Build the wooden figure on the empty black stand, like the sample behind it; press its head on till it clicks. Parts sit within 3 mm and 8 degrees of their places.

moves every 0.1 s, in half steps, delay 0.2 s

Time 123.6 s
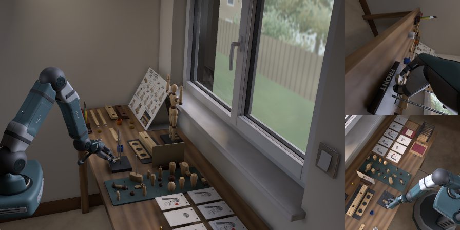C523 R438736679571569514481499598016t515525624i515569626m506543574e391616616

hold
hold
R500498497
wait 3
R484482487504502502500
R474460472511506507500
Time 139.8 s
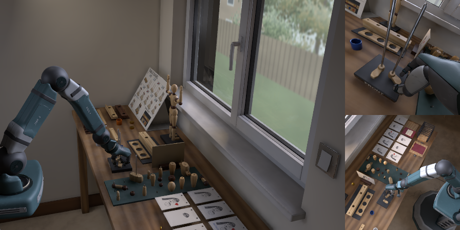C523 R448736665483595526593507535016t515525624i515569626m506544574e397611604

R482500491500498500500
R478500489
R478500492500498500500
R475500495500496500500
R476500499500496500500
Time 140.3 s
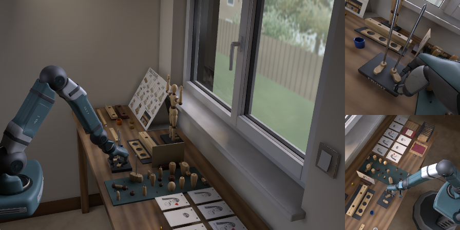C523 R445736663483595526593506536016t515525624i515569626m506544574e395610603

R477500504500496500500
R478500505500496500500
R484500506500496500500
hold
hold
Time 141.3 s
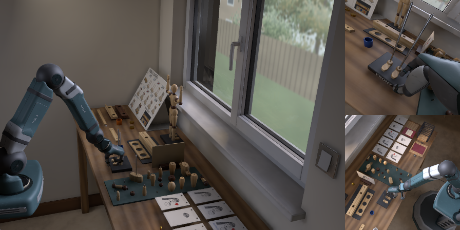C523 R442733665484596523591505542018t515523625i515570626m506544574e393609603

R596446503487480475500
R600454492485478473500
R601466478481478471500
R600478466478478471500
R597492453478478471500
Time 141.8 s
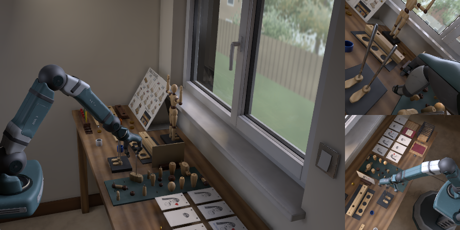C523 R467720666502599510581493558020t515522624i515571626m506544574e396609599

R593500443477480470500
R590508436476480471500
R587512433474480472500
R586516431473482471500
R586516431471482472500
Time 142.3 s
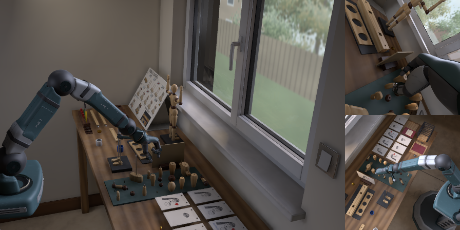C523 R492719652527596492566488574020t515522624i515571626m506544574e404613597

R586516431470482473500
R583516434470482473500
R572514440472484476500
R560512450477488482500
R535506471487494490500
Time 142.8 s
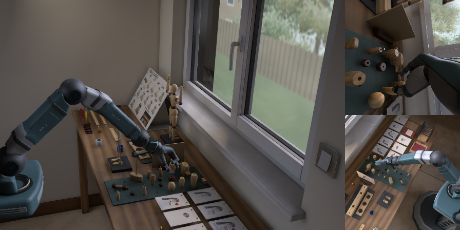C523 R514723634551582475550495586020t515522624i515571626m506544574e415620594

hold
hold
R499500498
hold
hold
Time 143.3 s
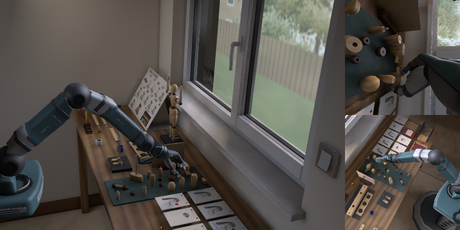C523 R521724629557577471546499589020t515522624i515571626m506544574e419623592

R499516498
R499532498
R499538498
R500532500
R500520500
hold
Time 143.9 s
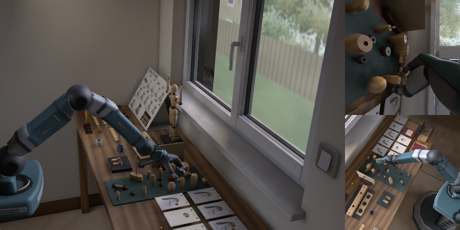C523 R521729629557577471546499589020t515522624i515571626m506544574e421625593

R500500500
hold
Rt500505500i500494500
hold
Rt500505500i500494500
Rt500504500i500494500
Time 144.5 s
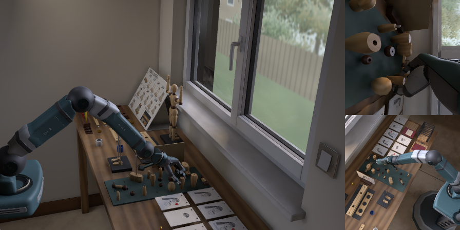C523 R521732629557577471546499589019t515523624i515570626m506544574e422627594

Rt499504500i500494500
Rt499500500i500497499
Rt500505499i501494498m500500499
Rt501510497i502490496m500500497
Rt502514496i502488496
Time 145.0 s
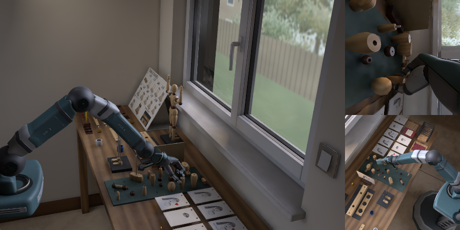C523 R521732629557577471546499589011t515528625i515563626m506544574e422627594

Rm500500497
Rt501514496i501488496m500500497
Rm500500497
Rm500500497
R500494500
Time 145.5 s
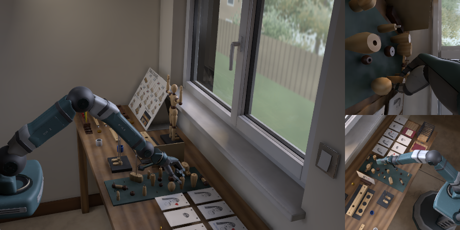C523 R521732629557577471546499589009t515529624i516562625m506544571e422627594

R500466500t502513497m500500497
R493436504500498500500
R462430524500494500500
R432440544500488500500m500500497
R417448556500484500500
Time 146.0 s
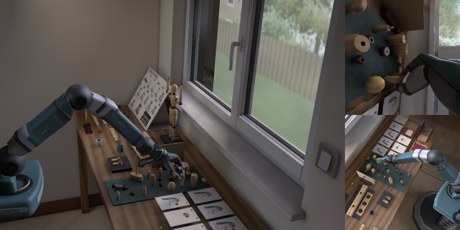C523 R520725629557577471546499589009t515529624i515561625m506544566e419623592

R414450559500484500500
R412452560500484500500
R412452560500482500500
R412452560500482500500
R411452559501482502500
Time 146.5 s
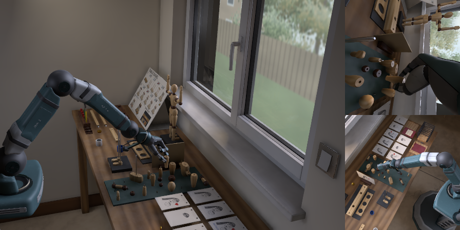C523 R500711643561576479534499594009t516529624i515562625m507544563e403610593

R411452559500482503500
R412450560498480501500
R412452560500480500500
R412452560501480502500
R411452561501480502500
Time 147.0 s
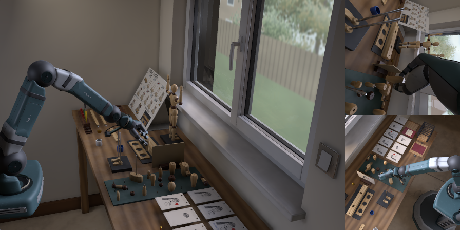C523 R477698658564576489518500598009t516529624i515562625m507544563e388602591

R411450561501480502500
R411452561500478500500
R414456559498478501500
R429472549500482500500
R445490538501488502500
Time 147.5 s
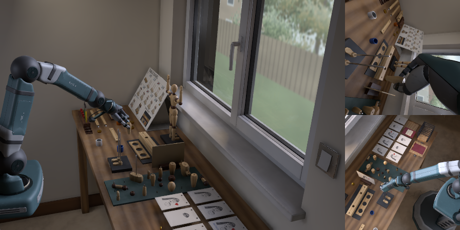C523 R455685674565576501500499600009t516529624i515562625m507544563e375598586

R468502521501494502500
hold
R497500503
hold
hold
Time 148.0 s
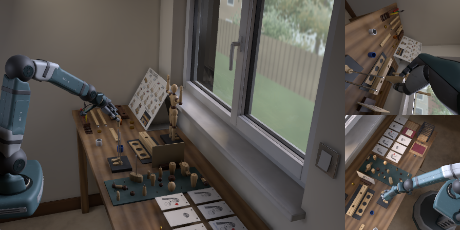C523 R444682682564577507490499600009t516529624i515562625m507544563e372597586

hold
R500502500
R500508500
R502510499t501514496i502488497m500501499
R500510497
R500510497
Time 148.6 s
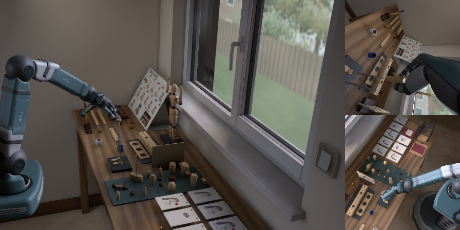C523 R443683682564577507490499600009t516529624i515562625m507544563e372597586

R500510500
R500510500
R500508500
R500508500
hold
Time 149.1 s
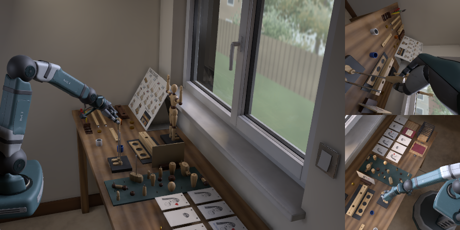C523 R444686681564577507490499600009t515529624i516562626m507545562e373598587

hold
hold
R500522500
R500546500
R500568500
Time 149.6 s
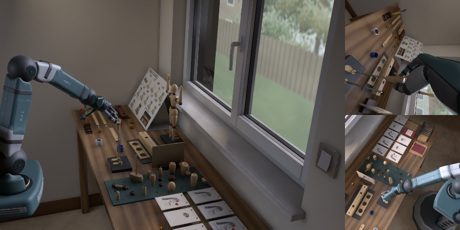C523 R444687682564577507490499600009t515529624i516562626m507545562e373598588

R500578500
R500582500
R500584500
R500584500
R500582500
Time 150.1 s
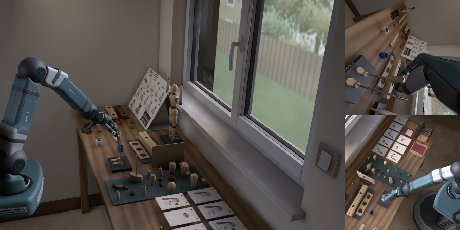C523 R444703682564577507490499600009t515529624i516562626m507545562e379601596

R500574500
R500562500
R500536500
hold
hold
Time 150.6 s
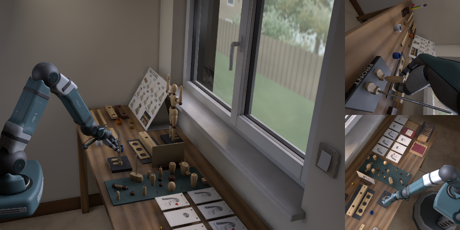C523 R444724681564577507490499600009t515529624i516562626m507545562e387609607

Rt501510497i501490497
R500498500t500503499i500497499
Rt500499500i500501500
Rt500497500i500503500
Rt500495500i500505500
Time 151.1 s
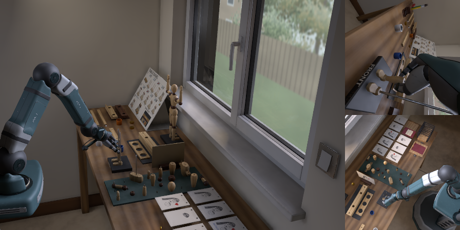C523 R444725681564577507490499600010t515529624i515563626m507545562e388610608

R498492501t500492500i500509499m500499505
R489470499500498500500t500496500i500507499m500499504
R478444495i500504500m500500506
R472420485501500504500m500500506
R472410469503506510500i500499500m500500506
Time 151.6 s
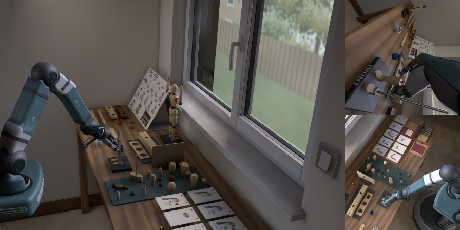C523 R442721681564577508489499599021t515522624i515572625m507544566e386608607

R482416444508518516500i500499500m500499505
R495430426512532524500m500500502
R512452420514540530500m500500501
R525470427514542530500
R538490437515544527500
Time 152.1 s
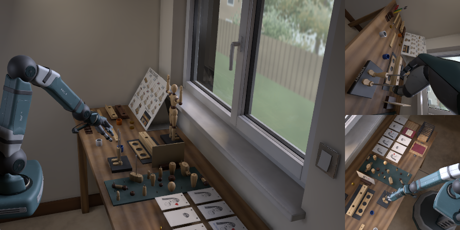C523 R437701669554584504506491599021t515522624i515572625m507544573e374598587

R548502445515544527500
R556514451516546526500
R561520454518546524500
R564526458518546524500
R566528461518544522500
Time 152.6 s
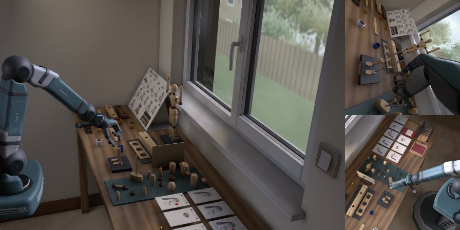C523 R447700654532595500547484587021t515522624i515572625m507544574e372596580

R570532462518544522500
R570536462519544520500
R572538461519546520500
R572538461521546519500
R572538461521546519500
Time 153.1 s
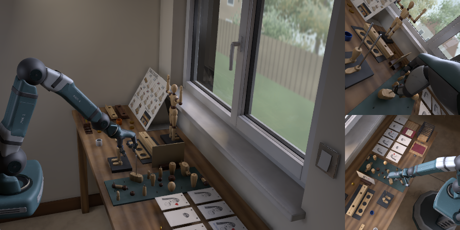C523 R463709645513599508580485558021t515522624i515572625m507544574e382599584

R572538461523544518500
R572538461523544518500
R569538461521544516500
R561536464520538515500
R548528470516532510500
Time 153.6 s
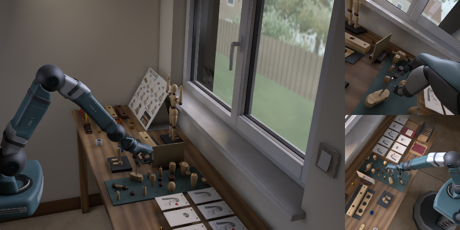C523 R481719637502597525598494518021t515522624i515572625m507544574e397605588

R529516481509518505500
hold
hold
hold
R500514497500500500500
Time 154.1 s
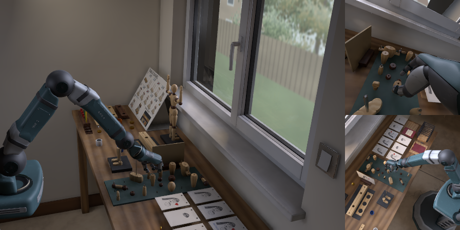C523 R489724633501594534600499499021t515522624i515572625m507544574e405610588

R500530497
R500538497
R499534498
R499520498
hold
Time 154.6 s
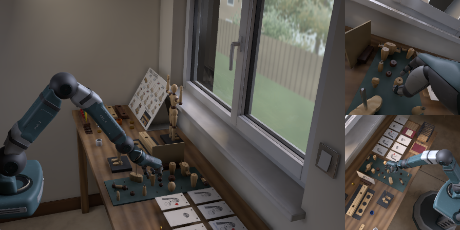C523 R489730632501594534600499499021t515522624i515572625m507544574e408612589

hold
hold
Rt500504500i500495500
hold
Rt500504500i500495500
Rt500504500i500494500
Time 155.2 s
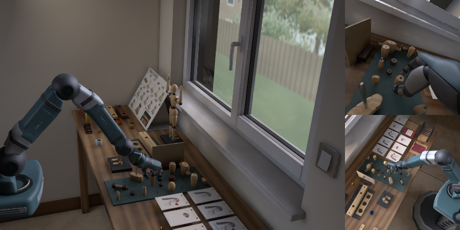C523 R489731632501594534600499499018t515524624i515569626m507544574e410614590

Ri500495500
Rt500503500i500494500
Rt499500500i500498499
Rt500505499i501494498
Rt501510497i502490496m500500497
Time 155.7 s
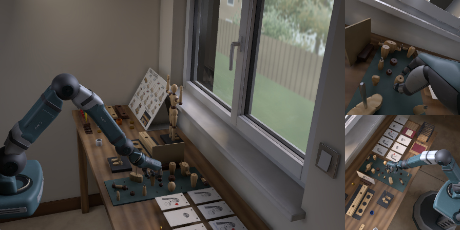C523 R489731632501594534600499499011t515527624i515563626m507544574e410614590

Rt501514496i502488496
Rm500500497
Rm500500497
Rt501512497m500500497
Rm500500497
hold
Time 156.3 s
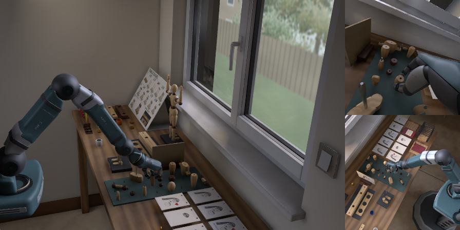C523 R489731632501594534600499499009t515529624i516562625m507544570e410614590

R500484500m500500497
R500454500
R491426508500498500500
R478412521500494500500m500500497
R462416539500490500500
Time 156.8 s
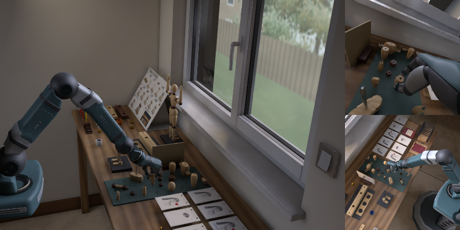C523 R489727632501594534600499499009t515528624i516562625m507544566e407612589

R448428554500486500500
R438436562500484500500
R434440565500482500500
R433440566500482500500
R434440568501482502500
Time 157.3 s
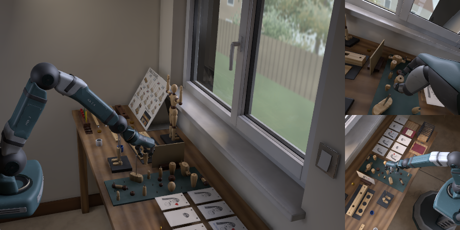C523 R479707642498594534600499508009t515528624i516562625m507544563e392603586

R434438568500482503500
R434438568498480501500
R434440568500480500500
R434440568500480500500
R439452561501484502500
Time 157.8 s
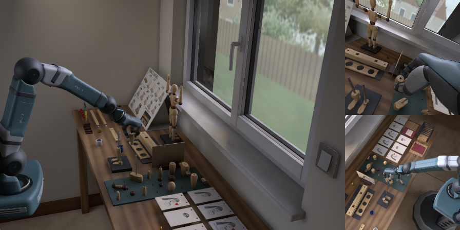C523 R462691658492594533597499525009t515528624i516562625m507544563e379598583

R452474548501488502500
R469492531500492500500
R486500517500496500500
hold
hold
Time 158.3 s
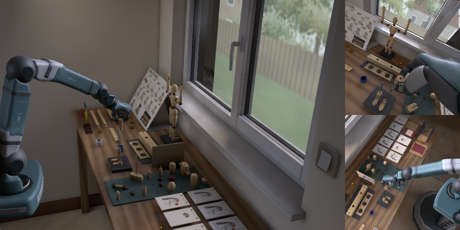C523 R449682671488594532593499538009t515528624i516562625m507544563e374597583

hold
hold
hold
R499504498
R497510500
R497512500
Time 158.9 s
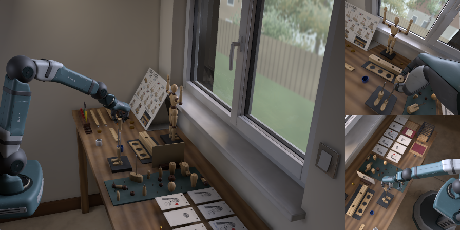C523 R448682672488594532593499538009t515528624i516562625m507544563e374597583

R499510498t502513496i501489497m500501500
R499508498500500500500
R500508500
R500510500
R500510500t501511497i502487496
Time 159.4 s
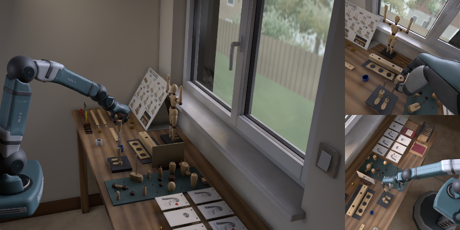C523 R448684672487594532592499538009t516530624i515563625m507545563e375597584

hold
hold
hold
R502522499
R503548497
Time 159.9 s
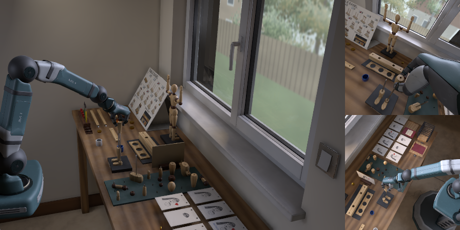C523 R448686672488594532592499538009t516530623i515563625m507545563e375597584

R502570499
R500578500
R500584500
R502586499t499511497
R502584499
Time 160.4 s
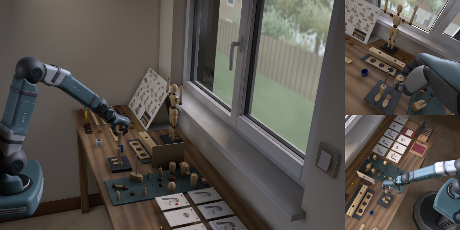C523 R448701672488594532593499538009t517529624i515562625m507545563e380599589

R500582500
R500574500
R500562500
R502536499
hold
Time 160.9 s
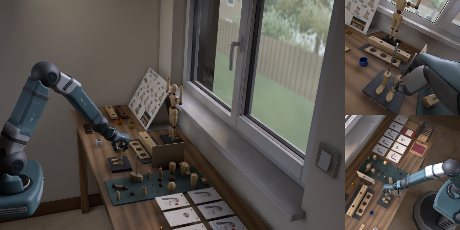C523 R448722672488594532592499538009t516529624i515562625m507545563e389606599

hold
R500502500
Rt500509498i501491498
Rt500503499i500497499
R500500500t500499500i500501500
Rt500497500i500503500
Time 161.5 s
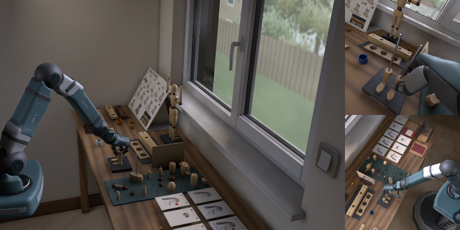C523 R448725672488594532593499538010t516529624i515562625m507545563e391608601

Rt500495500i500505500
R502498499t500494500i500507500m500498503
R502498496499498498500t500497500m500498507
R508502475494492490500m499499509
R514508452486484480500t500500501
R520510431480476473500m500501505
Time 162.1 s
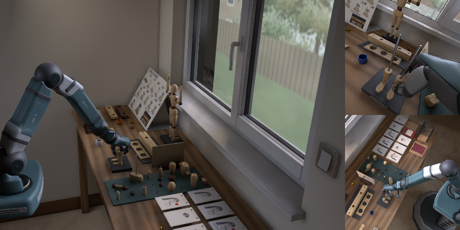C523 R448724672488594531592499538019t516523624i515570625m507543566e391607601

R524508420474474469500m500500502
R525510414473472468500m500500502
R526512413470472467500
R526512413470474467500
R526510413469474469500
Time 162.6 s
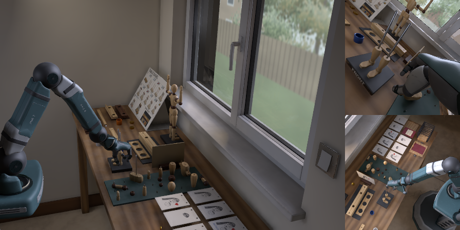C523 R454727654506599513581487558020t515522625i515571625m506543574e392606595

R525512411466474468500
R528512412464476470500
R528514412463478471500
R526514413464478473500
R523512424468482477500
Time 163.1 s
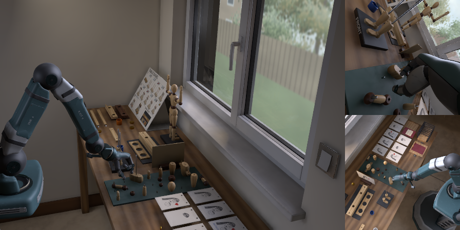C523 R461730631534594490560487579020t515523625i515571625m506543574e395605590

R520508439473486481500
R511504463484492490500
R504502483
hold
R502500499500500500500
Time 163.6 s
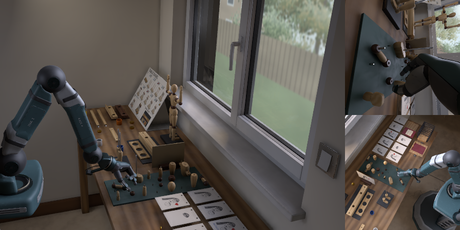C523 R467732614553581474546498589020t515523625i515571625m506543574e399606586

R502502499t500502500
R502516499t500506499i500495499m500500499
R502530499t500501500i500498500m500501500
R503536500
R500532500m500500501
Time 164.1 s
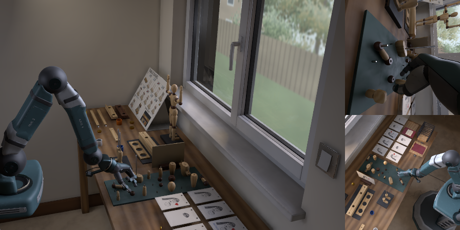C523 R467734613552581474547499588015t516526624i515569625m506543574e400607587

R500520500
hold
hold
hold
Rt500506500i500495500
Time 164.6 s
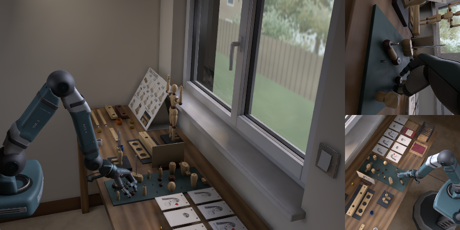C523 R467740613553581474547498588017t515524625i515570625m506543574e406611589

hold
Rt500506500i500495500
Rt500506500i500495500
Rt500505500i500495500
Rt500502499i500498499
Rt501505498i501495498m500500498
Rt501506498m500500497
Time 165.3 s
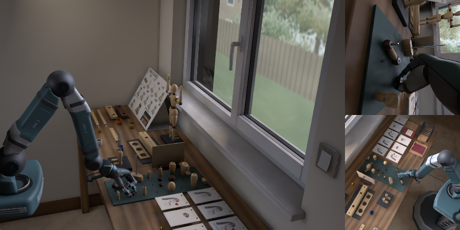C523 R467740613553581474547498588008t515530625i515564626m506543574e406611589

Ri501494499m500500497
Rm500500497
Rm500500497
Rm500500497
hold
R498496501m500500497
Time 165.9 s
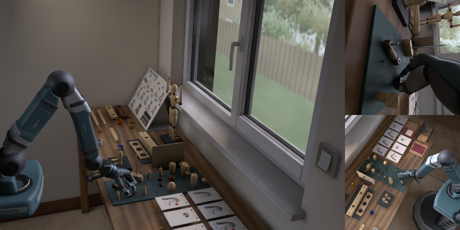C523 R467740613553581474547498588008t515531624i516563626m506544570e406611589

R493474514500496500500
R489450530500492500500
R483434551500488500500
R477428566500484500500
R473426574500482500500
